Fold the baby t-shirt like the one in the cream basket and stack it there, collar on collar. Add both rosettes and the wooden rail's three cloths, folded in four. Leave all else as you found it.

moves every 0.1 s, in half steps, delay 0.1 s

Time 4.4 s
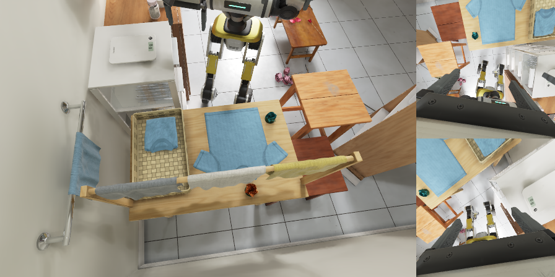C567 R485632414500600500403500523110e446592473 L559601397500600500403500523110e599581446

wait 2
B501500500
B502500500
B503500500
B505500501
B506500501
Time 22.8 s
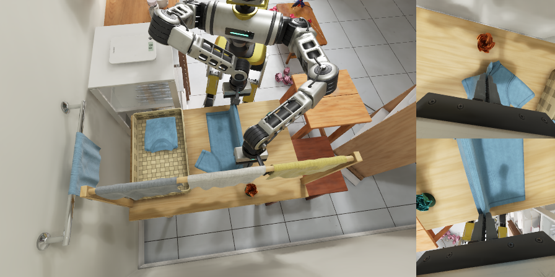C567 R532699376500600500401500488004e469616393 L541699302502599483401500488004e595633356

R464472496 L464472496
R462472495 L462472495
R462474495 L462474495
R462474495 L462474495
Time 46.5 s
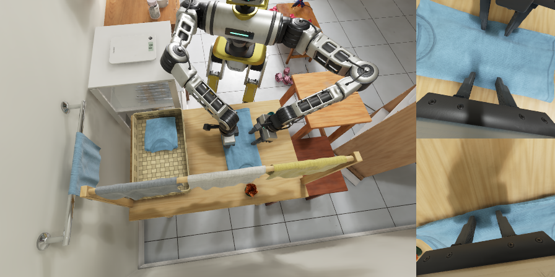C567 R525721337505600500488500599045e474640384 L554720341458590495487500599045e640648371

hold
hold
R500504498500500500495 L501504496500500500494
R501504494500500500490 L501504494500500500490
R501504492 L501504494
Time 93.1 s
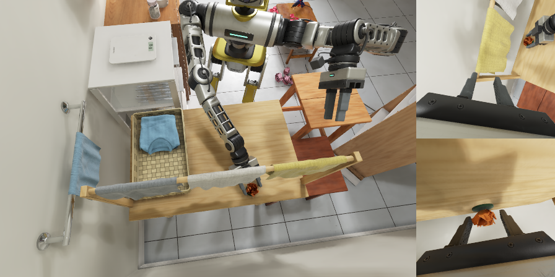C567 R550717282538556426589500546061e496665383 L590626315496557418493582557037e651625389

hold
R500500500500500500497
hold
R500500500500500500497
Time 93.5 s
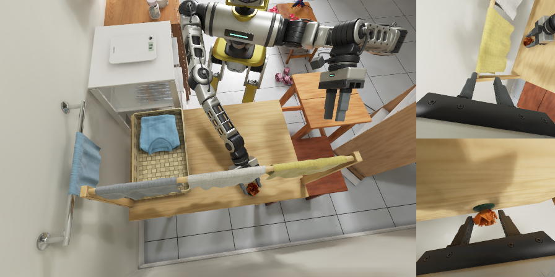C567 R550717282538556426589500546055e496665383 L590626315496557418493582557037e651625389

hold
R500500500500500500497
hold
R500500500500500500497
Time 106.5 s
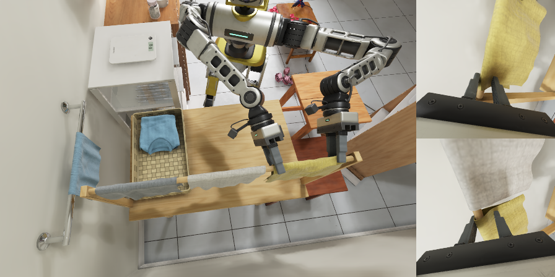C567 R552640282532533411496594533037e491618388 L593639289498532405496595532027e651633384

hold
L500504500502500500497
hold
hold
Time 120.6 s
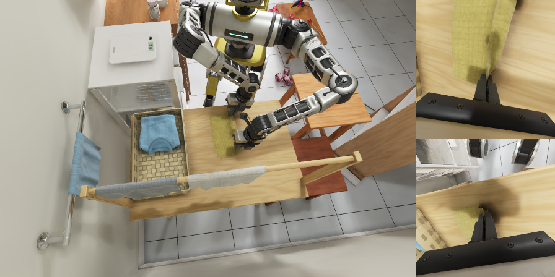C567 R532718371473596488595528512003e488623386 L537719329472596497595528512003e616645356

R508508501 L508508501
hold
hold
hold
R502502500502500498510 L504502501500500498510
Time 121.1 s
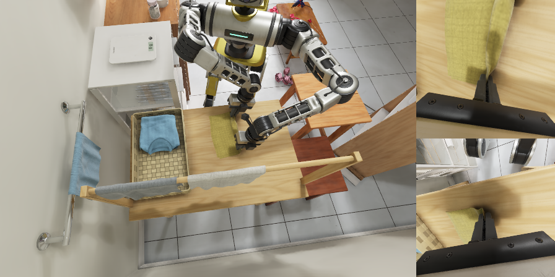C567 R533720371474596487595528512003e488626385 L538720330472596497595528511003e618646356

R506502501502500498511 L506502501501500496511
R508502501 L508502501
R508496501501500496509 L506496501500500498509
R508488501501500494500 L508486501501500496500
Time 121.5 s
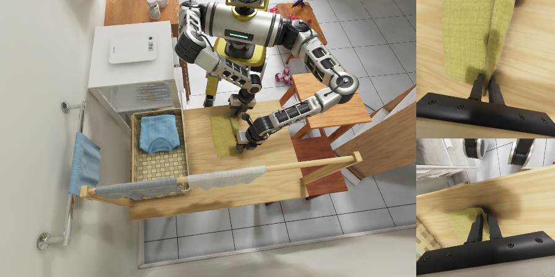C567 R535720372475596488596527512023e489627385 L540720330474597497596526512023e618646357

R508476501501500494511 L508476499501500494511
R504462501501500492500 L506462499502500490500
R500450500502500488506 L500450500502498488506
R492450499500498486500 L492448501500496488500
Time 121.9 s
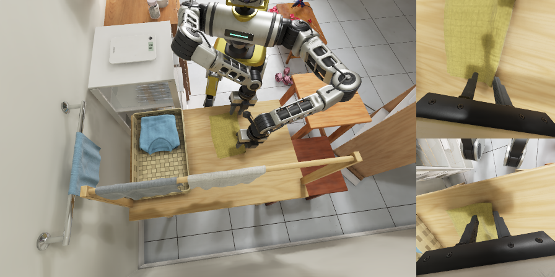C567 R536714372480597489597521512040e486625385 L541714330479598498597521512040e618643357

R488456500502494486500 L492456501502494488500
R482466499504482490500 L496466499503484494500e486476500
R476474496505472495500 L500474498502472502500e501478504
R474480496507466497500 L506480499503466505500
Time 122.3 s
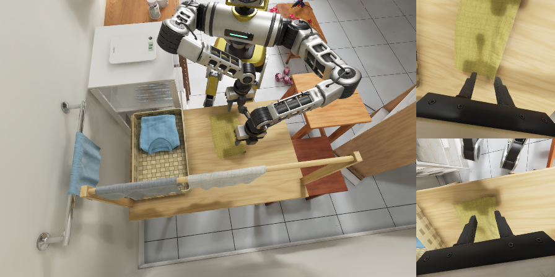C567 R533705372490599490597512521040e475620388 L540705330485599498597515521040e614637356

R470482497507466497500 L508482499503464505500
R466484496505466497500 L508482499501466504500
R466484496505466497500 L508482501501466504500
R467488494507466497500 L510486500503466505500
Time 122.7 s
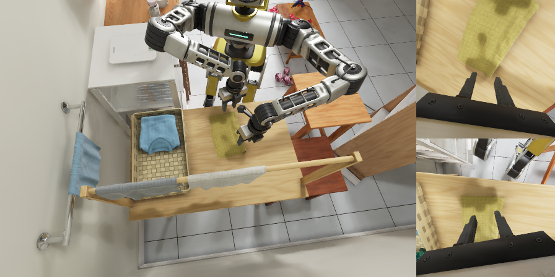C567 R526701371495599492588509546040e465620390 L542701330483598495587518545040e617634358

R468490494507466497500 L510490500503466505500
R470492495505466495500 L508492499501466504500
R472492495505466497500 L506494499501466506500e511490508
R477494494505466497500 L504496503505468507500
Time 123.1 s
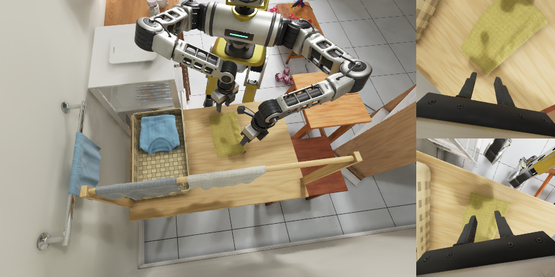C567 R519699369499600495574504567040e455622393 L544699330481598491572520567040e620633359

R481496493502466498500 L503496505509468508500
R484498489500466498500 L501498506512468510500
R485498483500468498500 L500498510512470512500
R487498480502468500500 L500498514512470510500
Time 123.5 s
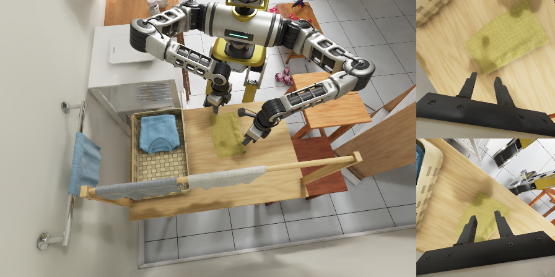C567 R515698368502600497555501584040e449625395 L544698331476597493552519583040e623633361

R488498476500466500500 L497498518512470510500
R490498474500466498500 L497500520512470512500
R489500472500468498500e498506498 L499500520512470512500e517498509
R491500470500468498500 L499498520512470510500
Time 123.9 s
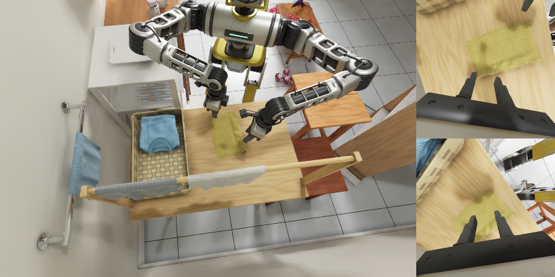C567 R513697362504600498533500595040e448628395 L544698335469595495530514594040e627634362

R491498470500466498500 L497496520510468510500
R491498472500466500500 L496498522512468510500
R490498474500468500500 L497498520512470510500
R492500478500474500500 L500500514508476510500
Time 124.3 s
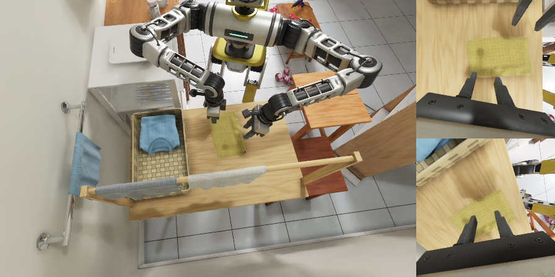C567 R511697356505600500508500600040e448630394 L543697339463593496506507600040e630634364

R495500485500480498500 L498500510505484507500
R497500491 L499500506504492503500
R498500498500498500500
L500500500
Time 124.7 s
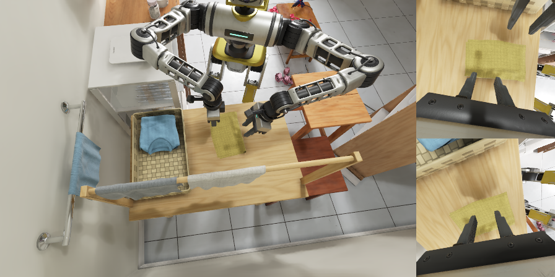C567 R510697353506600501496500600040e448632393 L543697341460591495496504600040e633635366

hold
L500502500
R503508496500498500500 L497508506502498500500
R506516491500496500500 L494516511
R509526485500496498500 L488526520502496502500
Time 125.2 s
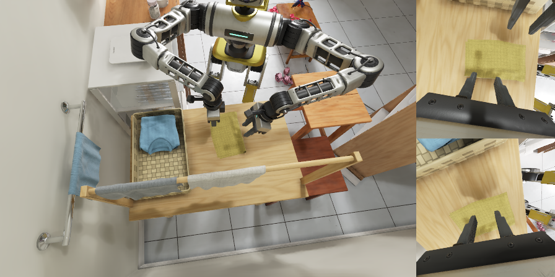C567 R510697353505600501496500600040e448632393 L542698341460591495495503600040e632635365

R511532482500494498500 L485534526502494502500
R514538480498494498500 L485538528502494502500e487506492
R513538482498492500500 L487538526502494502500e485506491
R511538486500492500500 L490538521504494501500e489506492
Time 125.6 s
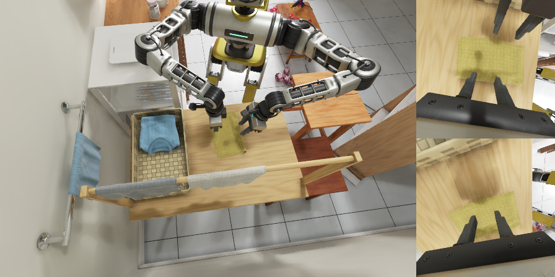C567 R512704349506600501492500600040e451636390 L540705346459591495492502600040e631636364

R506540489500494498500 L493538517504494501500
R501544492 L496538510
R501542494 L499538508
R501536496 L501532504
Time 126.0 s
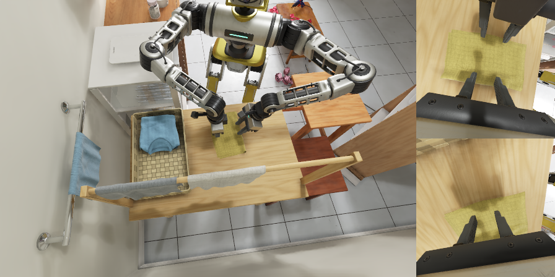C567 R514713347507600501488500599040e453642388 L538713350458591495488500599040e628639362

R500528498 L500524502
R500518498 L500518500
R500514500 L500514500
R500512500 L500512500
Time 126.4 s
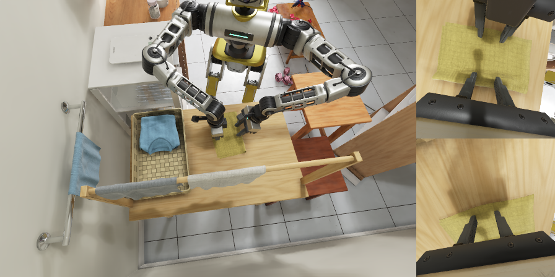C567 R514719346507600501488500599040e454645387 L538719351458591495488500599040e627642361

R500510500 L500512500
hold
R500502500
hold
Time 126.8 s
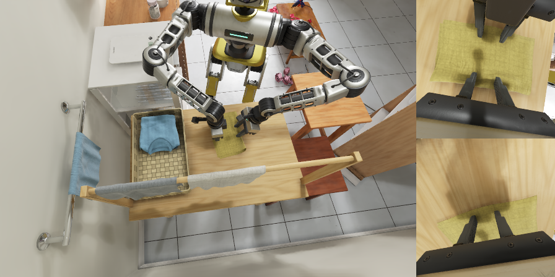C567 R514721346507600501488500599040e454647387 L538720351458591495488500599040e627643361

hold
R500502498500500500495 L500504498500500500496
R501502496500500500490 L501504494500500500490
R501502494 L503504494
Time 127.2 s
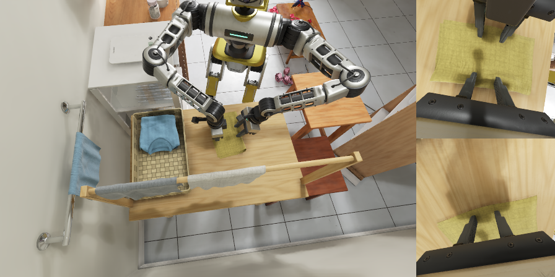C567 R514721346507600501488500599038e455647387 L538720350458591495488500599036e627643361

R501502492500500500495 L503504494500500500495
R501502492 L501504492
R501502494500500500495 L501504492500500498495
R501502494 L501504494
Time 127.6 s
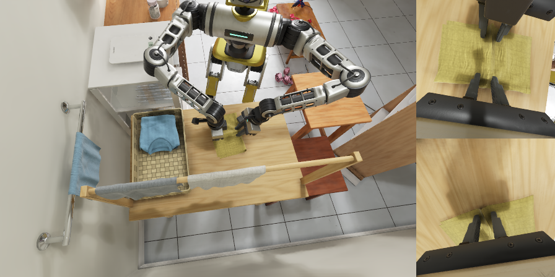C567 R514721345507600501488500599025e455647387 L538720349457590495488500599025e627643361

R501502494500500500495 L503504494500500500495
R501502494 L503504492
R501502494500500500495 L501504492500500500495
R501502494 L501504492
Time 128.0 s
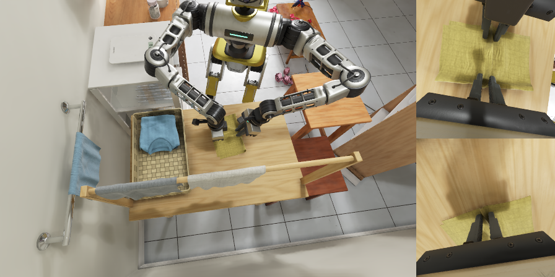C567 R514721344507600501488500599015e456647386 L538720348457590495488500599015e627643361

R501502494500500500495 L501504494500500498495
R501502492500500500495 L503504492500500498495
hold
R501502496 L501504494
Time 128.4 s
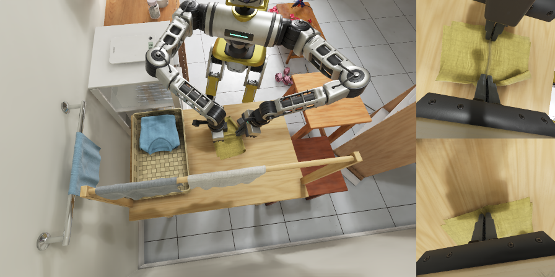C567 R514721342507600501488500599002e457647386 L538720347458591495488500599002e627643361

hold
hold
hold
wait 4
R499502504500500500509 L501504504500500500510
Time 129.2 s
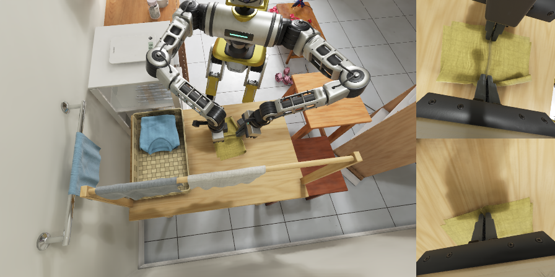C567 R514721342507600501488500599002e457648386 L538720346458591495488500599002e627643361

R499502508500500500517 L501504508500500500517
R498502510 L500504510
R499502508500500500506 L500504510500500498507
R499502508 L500504510
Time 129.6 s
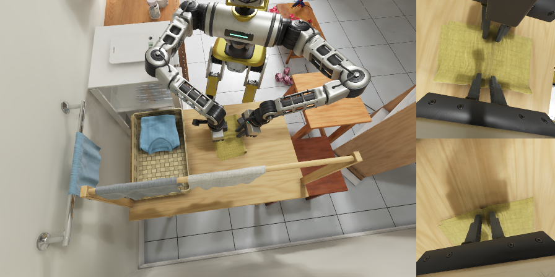C567 R514721343507600501488500599025e456647386 L538720348458590495488500599026e627643361

R499502508500500500508 L500504510502500500507
R499502508 L500504510
R499502508500500500507 L500504510500500500507
R499502508 L498504510
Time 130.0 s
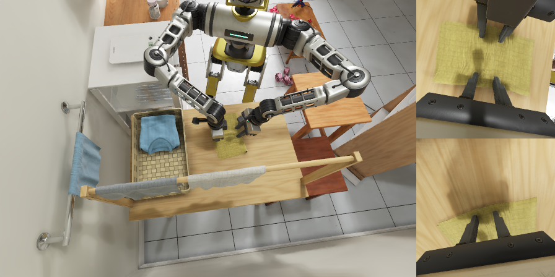C567 R514721345507600501488500599040e455647387 L538720349457590495488500599040e628643361

R499504508 L500504510
R499506504 L501506506
R500508502 L502508502
Le492494497
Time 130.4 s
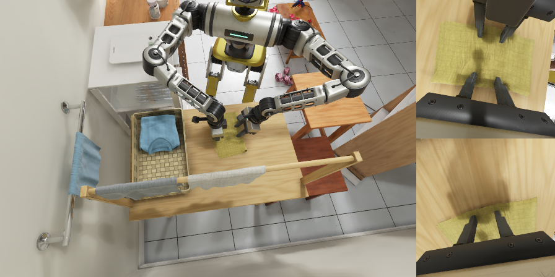C567 R514721346507600501488500599040e455647387 L538720351457590494488500599040e628643361

hold
hold
hold
R500508502500500500497 L500510502502500498497
hold
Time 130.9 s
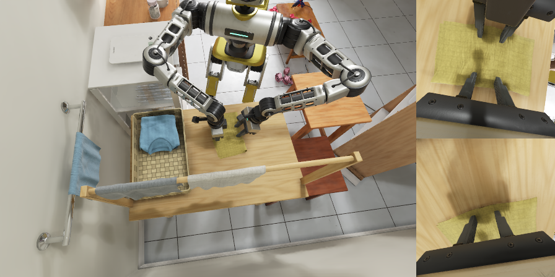C567 R514721346507600501488500599040e455646387 L538720351457590495488500599040e627642361

R500510500500500500497
hold
R500510500500500498497 L502510500500500498496
hold
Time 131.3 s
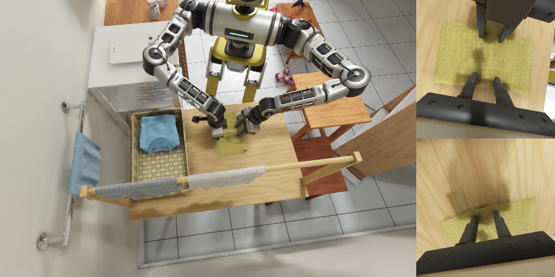C567 R514721346506600500488500599034e455646387 L538721351458590495488500599037e627642361

R500510500500500500497 L502510500500500498497
hold
L502510500502500498497
hold
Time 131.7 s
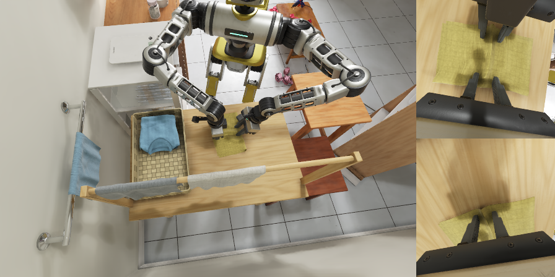C567 R514721347507600501488500599029e455646387 L538721351458590495488500599030e627642361

R500510498500500500497 L502510500500500498497
hold
R500510500500500500496 L502510500500500500497
hold
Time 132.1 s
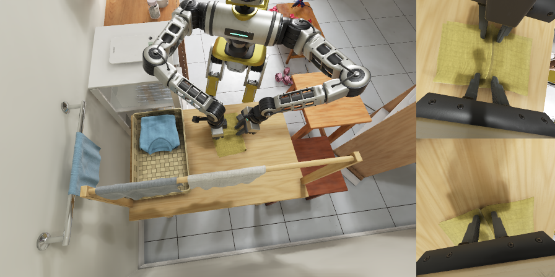C567 R514721346507600501488500599026e455646387 L538721351458590495488500599025e627642361

R500510498500500498496 L502510500502498498496
hold
hold
hold
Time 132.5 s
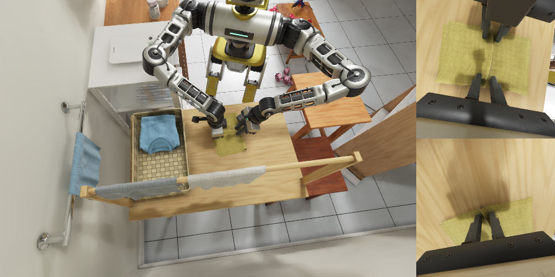C567 R514721346507600501488500599019e455646387 L538720351457590495488500599020e627642361

R498510500500500500496 L502510500500500498496
hold
hold
hold
R498510498500500500496 L502510500502500498495
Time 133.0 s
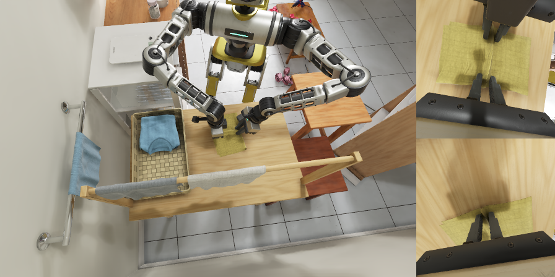C567 R514721347507600501488500599016e454646387 L538720351458590494488500599017e627642361

hold
hold
hold
R498510500500500500497 L502510500500500498497
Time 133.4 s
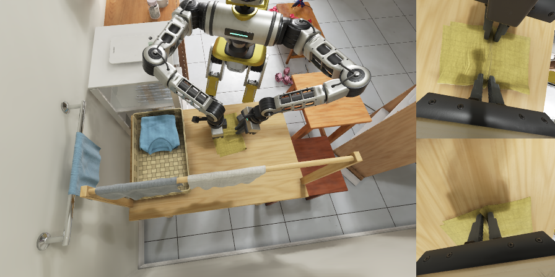C567 R514721346507600501488500599012e454646387 L538721351458590495488500599012e627642361

L502510500500500498497
L502510500502500498497
R498510498500500500497
L502510500500500498495
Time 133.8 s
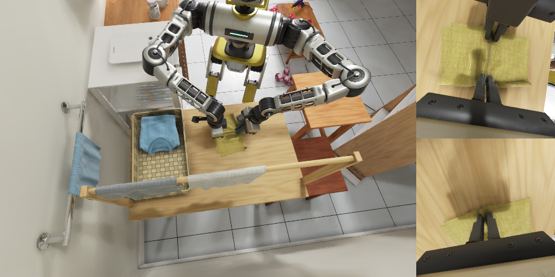C567 R514721346507600500488501599003e454646387 L538721351458590495488500599005e627642361

hold
hold
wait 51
R498508500502500500509 L502510502502500498510
R498508500502500500515 L502508502502500498516
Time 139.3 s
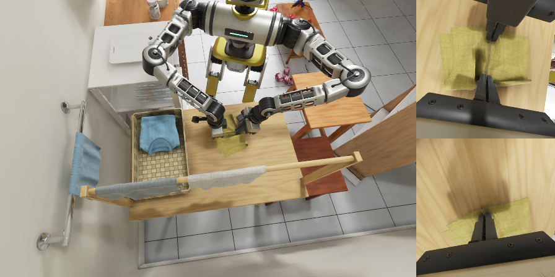C567 R514721346507600500488501599003e454646387 L538720351458590494488501599002e627642361

R500508500
R500508502500500500506 L502508502502500500506
hold
R500508502500500500507 L500508500500500498506
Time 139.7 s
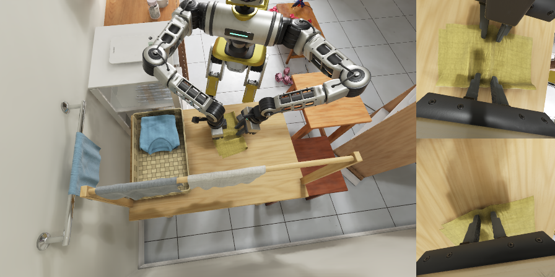C567 R514721346507600501488500599023e454646387 L538720351458590495488500599023e627642361

L500508500500500498500
R500508500500500500505 L502508500500500498506
hold
R500508502500500500505 L502508502502500498505
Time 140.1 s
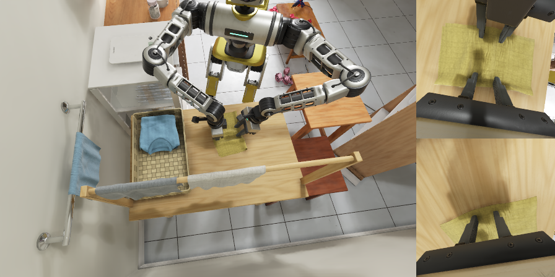C567 R514721346507600501488500599035e454646387 L538720351458590494488500599035e627642361

hold
hold
L502508502500500500500
hold
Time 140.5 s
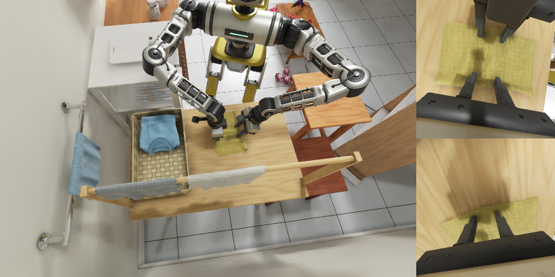C567 R514721346507600500488500599040e454646387 L538720351458591495488500599039e627642361

hold
R500502500 L502504502
R500498500 L502498502
R500490500 L500490500
R500480500500500500521 L500482500500500500521
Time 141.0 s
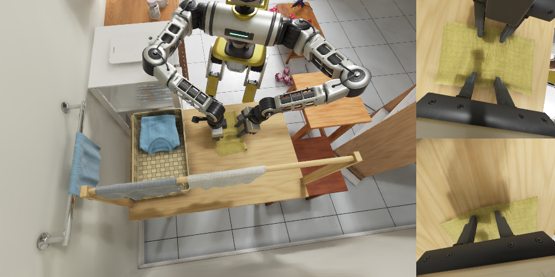C567 R514721346507600501488500599040e454646387 L538720351458590495488500599040e627642361

R500476500 L500478500
R500478500500500500533 L500480500500500500524
R500484500 L498484500
R500490500 L500488500
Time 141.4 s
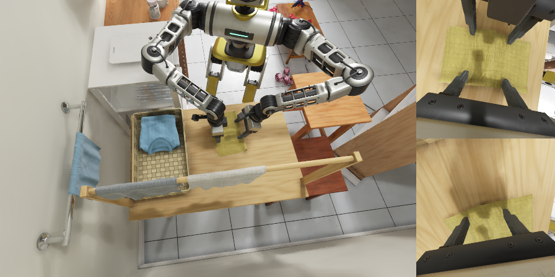C567 R514717346507600501488500599078e454644388 L538716351458590495488500599078e628641362

L500494500
R500498498
hold
R500500500
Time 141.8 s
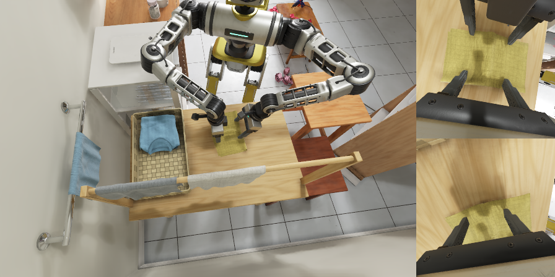C567 R514715346507600501488500599078e454643388 L538715351458590495488500599078e629640362

hold
R500506500 L500506502
R502512502 L500512502
R503518505 L499518504
R503520505 L499522504
